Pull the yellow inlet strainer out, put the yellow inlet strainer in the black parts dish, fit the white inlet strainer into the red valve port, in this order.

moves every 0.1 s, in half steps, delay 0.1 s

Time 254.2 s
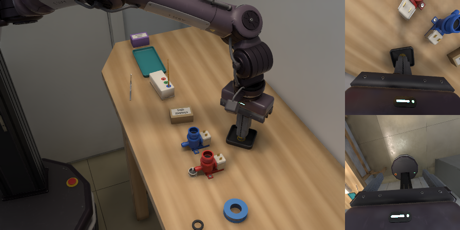C543 R374608376500600500403500477110e300541394 L540671415500600500420500560001e466575425

hold
hold
hold
hold
hold
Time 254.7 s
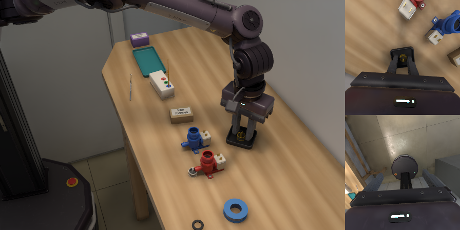C543 R374608376500600500403500477110e300541394 L540671415500600500420500560026e466575425

hold
L496490503
L496480503500502500500
L496464501500510500500
L496446501500524500500
L487442492500532500500
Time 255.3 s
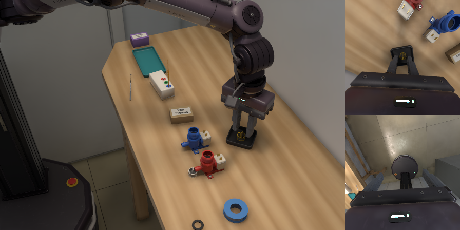C543 R374608376500600500403500477110e300541394 L540667415500600500422500562026e466573425

L472448480500536500500
L458464468502538500500
L449484460502538500500e462500454
L444496457500536500500
L444498457500536500500
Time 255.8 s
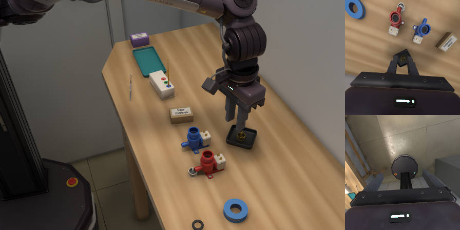C543 R374608376500600500403500477110e300541394 L530656407500600500451500587026e455568415

L444498457500538500500
L444498459500536500500
L444498459500536500500
L444500457500538500500
L449504462498534500500
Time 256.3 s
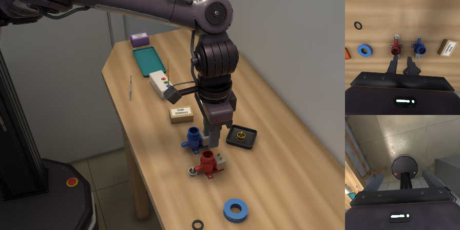C543 R374608376500600500403500477110e300541394 L516656394501600500484500599026e441568405

L461512470500528502500
L475512482500520502500
L489506494
hold
hold
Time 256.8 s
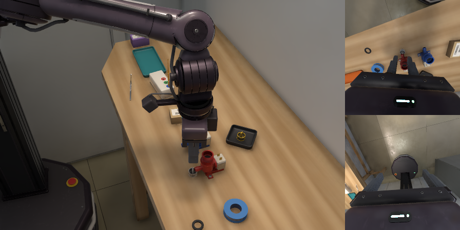C543 R374608376500600500403500477110e300541394 L509659388500600500503500600026e437570402

hold
L494522501
L494546501
L496552501
L498544500
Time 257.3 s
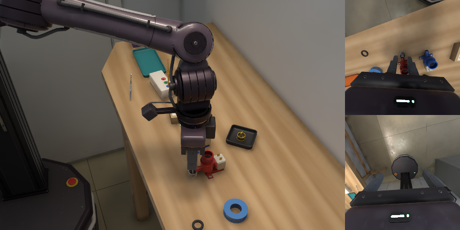C543 R374608376500600500403500477110e300541394 L508666388500600500503500600026e437573401

L496532501
L496518503
L498512502
L498510502
L498506502
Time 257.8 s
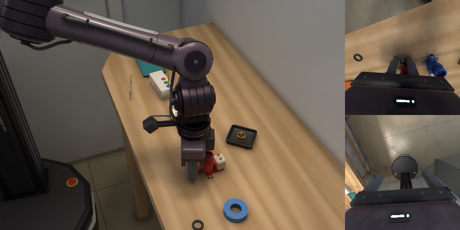C543 R374608376500600500403500477110e300541394 L508673388500600500503500600026e438577399

hold
hold
hold
hold
L496498501500500500490
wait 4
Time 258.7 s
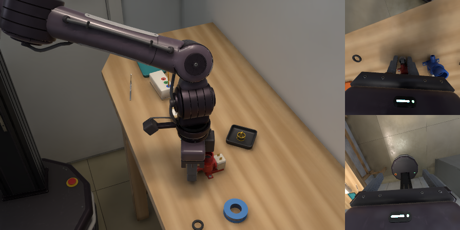C543 R374608376500600500403500477110e300541394 L508674388500600500503500600026e438578399

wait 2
L496496503
L490496502
L482496503
L476496502
L472498503
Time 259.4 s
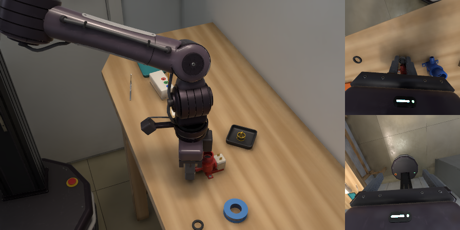C543 R374608376500600500403500477110e300541394 L506674388500600500503500600019e435577398

L472498503
L480500503
L486500502
hold
hold
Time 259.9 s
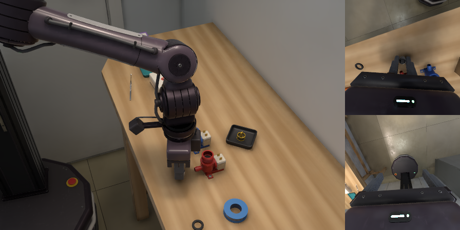C543 R374608376500600500403500477110e300541394 L501674388500600500503500600019e431577396

hold
L498498500500500498510
L498498500500500498507
hold
hold
hold
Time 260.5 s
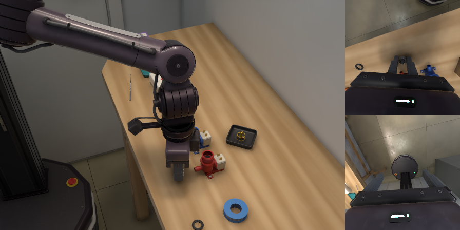C543 R374608376500600500403500477110e300541394 L501674388500600500503500600028e431577396

hold
L496494503
L496488503
L498478502500496500500
L500468502500486500500
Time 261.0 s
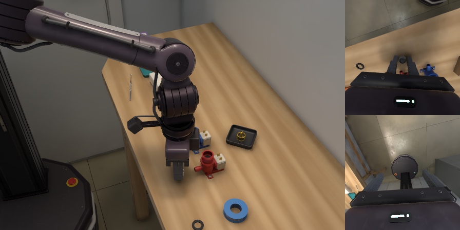C543 R374608376500600500403500477110e300541394 L501672388500600500502500600026e430575397

L502464502500476500500
L500466502500468500500
L500476502500454500500
L498488500500436500500
L498496500500418500500
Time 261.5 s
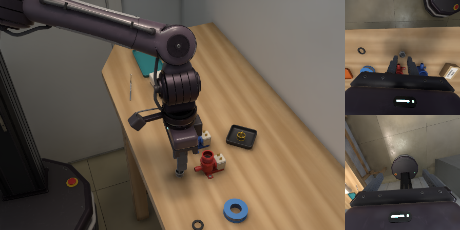C543 R374608376500600500403500477110e300541394 L501665388500600500470500595026e431570399

L496498503500406500500
L498498502500398500500
L498498502500396500500
L498498500500406500500
L496496501500422500500
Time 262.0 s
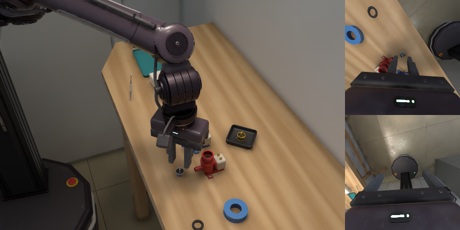C543 R374608376500600500403500477110e300541394 L501665388500600500403500525026e433562405

L496496503500440500500
L498498502500458500500
L498498502500474500500
L498498500
hold
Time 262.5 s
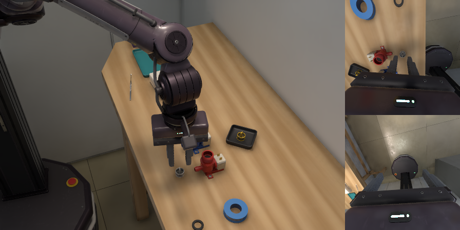C543 R374608376500600500403500477110e300541394 L501665388500600500401500489026e435559408

hold
L496504501500502498487
L496512501500504498500
L496518503
L498522502
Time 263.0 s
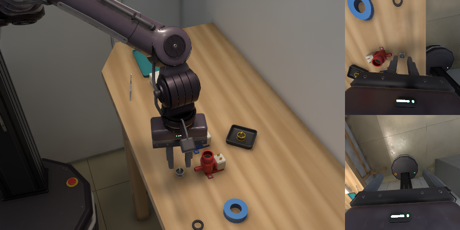C543 R374608376500600500403500477110e300541394 L501668388501600500400501491026e435561406

L498520502
L498514500
L496510501
L496508501
hold
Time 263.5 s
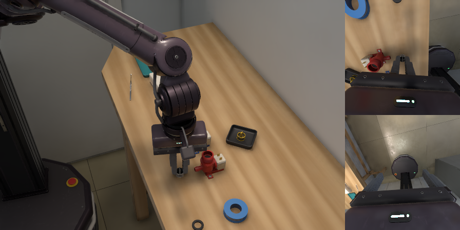C543 R374608376500600500403500477110e300541394 L501672388501600500400501491013e436563405

hold
hold
L498502502498500502487
hold
L498502500500500500500
hold
